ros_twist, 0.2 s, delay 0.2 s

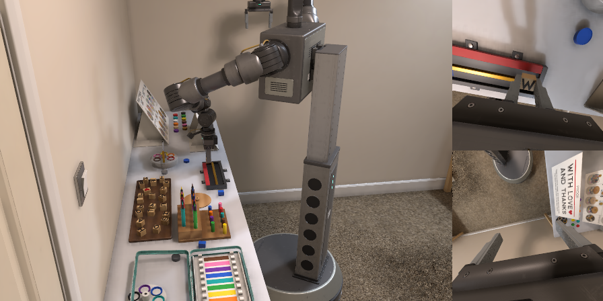R 343 -353 1389, 0 0 -100, 84 54 0, 110. L 393 137 836, 0 0 -100, 54 -84 0, 27. Base. Camera -449 1698 1706, 39 -82 -42, -90 -43 -1

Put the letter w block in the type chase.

right_twist: {linear: {x: 0.000, y: 0.000, z: 0.000}, angular: {x: 0.00, y: 0.00, z: 0.00}}
right_gripper: {position: 0.110}
left_twist: {linear: {x: -0.002, y: -0.002, z: -0.013}, angular: {x: 0.00, y: 0.00, z: 0.00}}
left_gripper: {position: 0.000}
cmd_vel: {linear: {x: 0.000, y: 0.000}, angular: {z: 0.00}}
